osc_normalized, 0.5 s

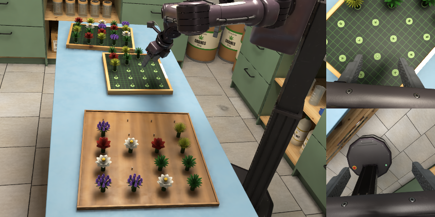R 308 -156 205, 0 0 -100, 0 -100 0, 110. L 502 176 109, 41 -11 -90, -26 -96 0, 62. Base. Camera -7 1368 780, 27 -77 -57, -90 -42 14

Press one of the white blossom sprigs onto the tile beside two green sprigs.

[-0.001, 0.006, 0.001, 0.000, 0.000, 0.000, -1.00, -0.291, 0.706, 0.002, 0.003, 0.003, -0.035, -0.13, 0.000, 0.000, 0.000]
